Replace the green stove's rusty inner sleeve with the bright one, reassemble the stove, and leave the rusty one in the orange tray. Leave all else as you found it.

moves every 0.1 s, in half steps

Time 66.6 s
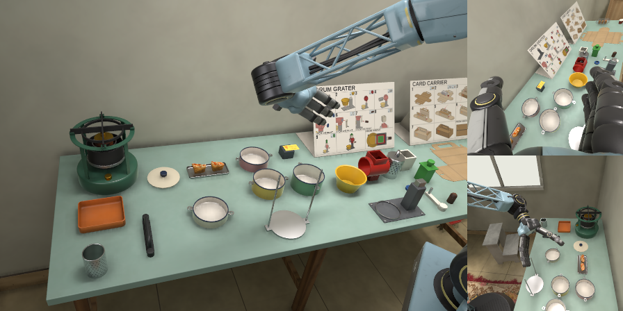C536 R569618490549544575572527436152t500408676i530590678m500590678r470590678e620523385

R502500497
Ri500503499r500503499
Ri500513494r500513494
Ri500520490r500520490
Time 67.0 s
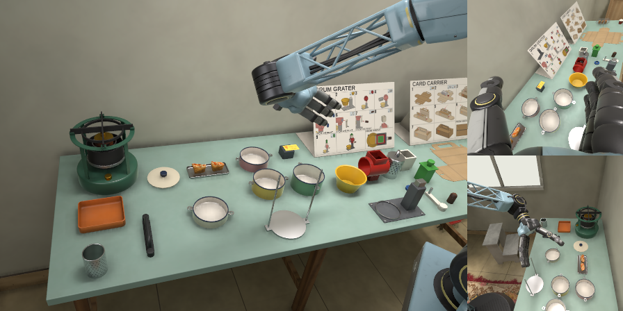C536 R569618490549544575572527436152t500408676i530598675m500590678r470598675e620523385

Ri500528483r500528483
Ri500521485r500521485
Ri500511491r500511491
Ri500505496r500505496
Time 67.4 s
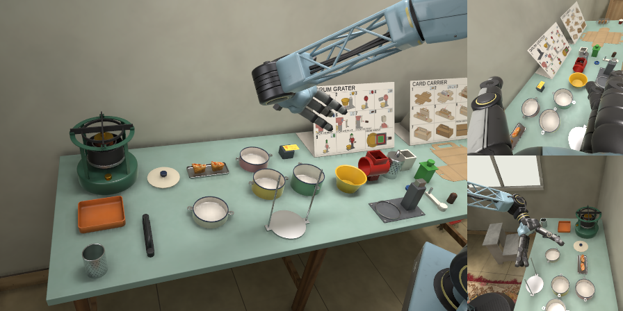C536 R569618490550544575572527436152t500407676i530618663m500590678r470618663e620523385

hold
Ri500507494r500507494
R501500498503502506500t500504500m500497500
R500502500507506516500t500507500m500493500
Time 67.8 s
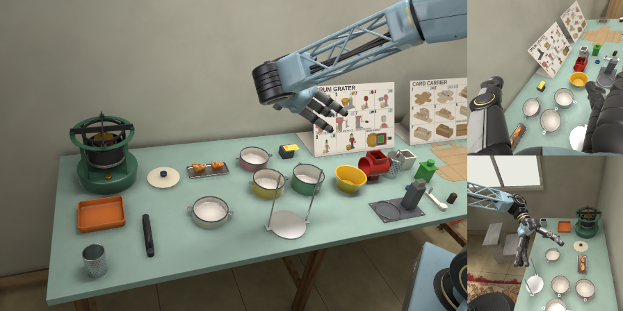C536 R569618491549545575571530436152t500410676i530624658m500588678r470624658e621523385

R502502504511512529500t500510500m500490500
R501502505515516541500t500510499m500490499
R504502509520518549500t500510499m500490499
R504502509520520553500t500508500m500490500
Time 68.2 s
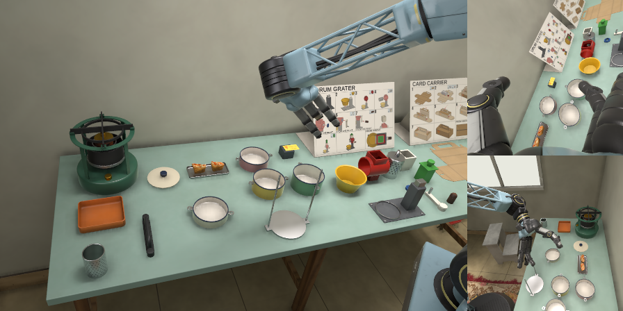C536 R570619493544549575550556434129t500422676i530625657m500574678r470625657e623522383

R504502509519522555500t500506500m500490500
R502502508516524556500t500506500m500489500
R502504508514524555500t500507500m500489500
R503502511514526555500t500508500m500489500
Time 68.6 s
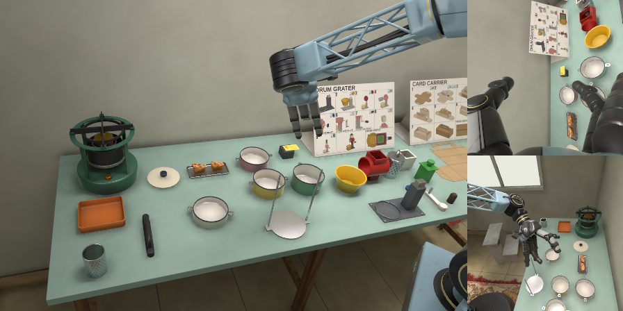C536 R570619495536556575512577437108t500429676i530625657m500561678r470625657e626520380

R505502512513526554500t500508499m500489500
R504502509513526554500t500508500m500489500
R502504508511528553500t500508500m500488500
R502502508511528553500t500509500m500488500
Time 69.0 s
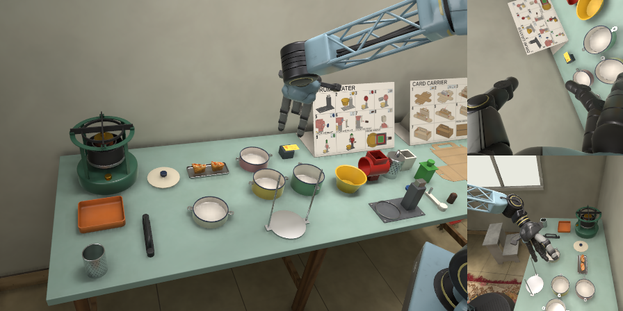C536 R571620498529561573470579446086t500438676i530625657m500548678r470625657e630519378

R503502511508530553500t500510500m500488500
R504502509508530553500t500510500m500488500
R504502509506530552500t500509500m500489500
R504504509506532552500t500509500m500489500
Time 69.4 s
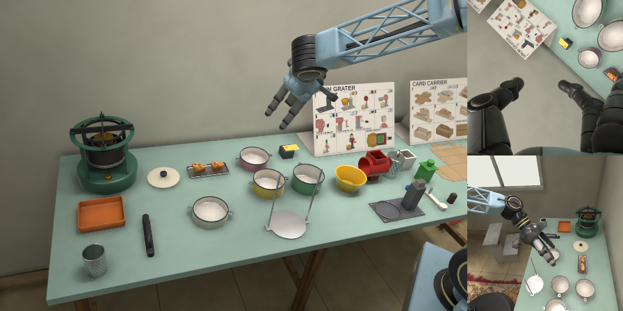C536 R571620501521566572432563462061t500449676i530625657m500534678r470625657e632518376

R503504511504532553500t500510500m500495500
R504504509502532552500t500511500m500495500
R504502509502534552500t500512500
R504502509501534549500t500512500
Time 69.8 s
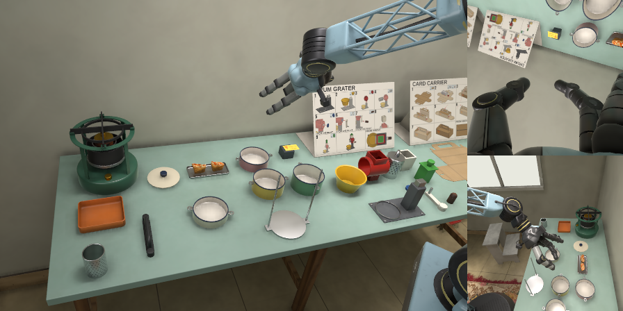C536 R572621504513571569407533484043t500461676i530625657m500528678r470625657e635518375

R501504510499534550500t500508500
R503504511499536550500t500508498i500498502m500487497r500498501
R504502509499536550500t500502500i500499500m500499500r500499500
R504502509497536549500t500504500m500502501r500501499
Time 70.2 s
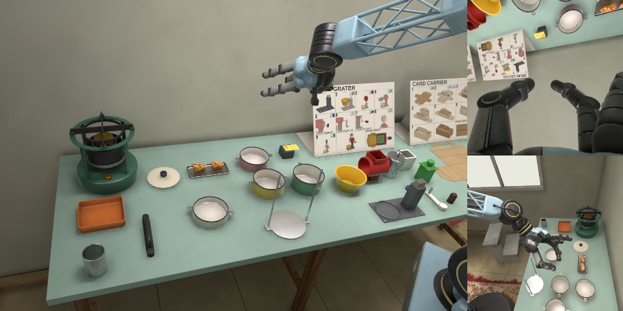C536 R572622507505574567400499509031t500468676i530622659m500522677r470623658e636517374

R504504509495536548500i500502498
R503504511492538549500i500503497
R503504511491538548500i500503497
R502504508491538548500i500505496m500501500
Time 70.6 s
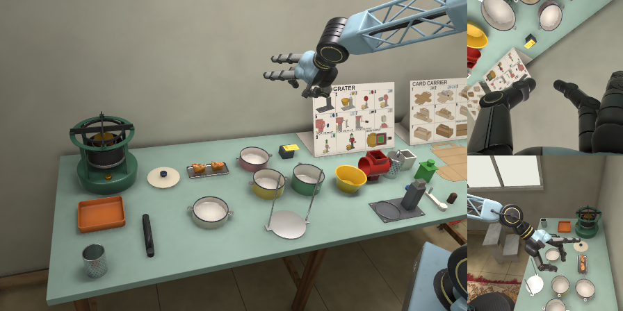C536 R573622510496578562413467536032t500471676i530620662m500526678r470625656e637517375

R504504509490540545500i500503497
R504504509488540544500
R503504511487540546500i500505496e495512560
R501504510487540546500i500503497
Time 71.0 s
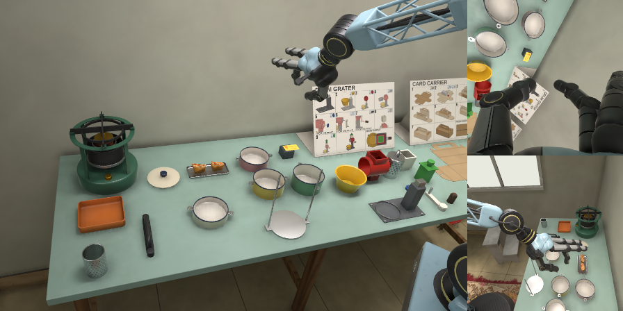C536 R573623513488580558441447561033t500471676i530621661m500527678r470625657e638517376

R504504509485540545500
R501504510485540542500i500505496
R503504511483540541500i500505496
R503504511480540542500
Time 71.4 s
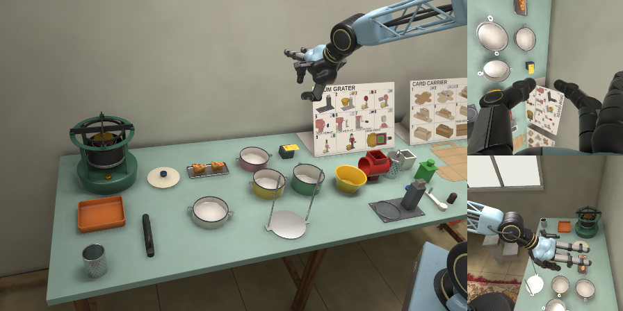C536 R574624516480582554479443579033t500471676i530623659m500527678r470625657e639518378

R503504511480542542500i500503497
R501502510479542541500
R501502510478542538500
R503504511478542538500
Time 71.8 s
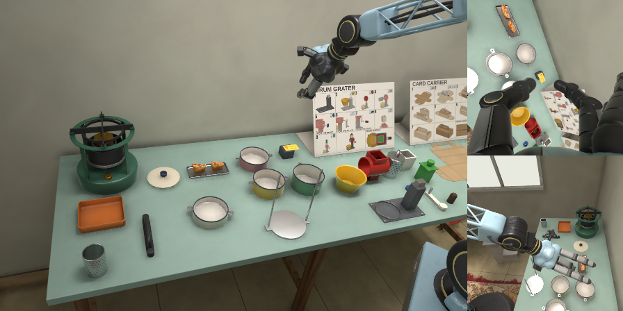C536 R574624519472583548520456587033t500471676i530625657m500527678r470625657e640518382

R503504511476542537500
R503504511473542538500
R503502511474540536500
R504504509474538533500
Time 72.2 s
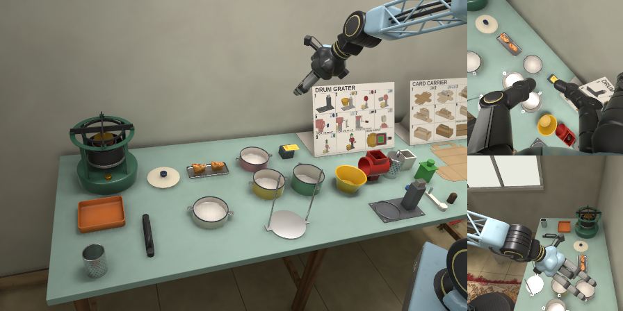C536 R574625522464583543554481582033t500471676i530625657m500527678r470625657e641519386

R503502506478532526500
R502502504484524519500
R500500500491514511500
hold
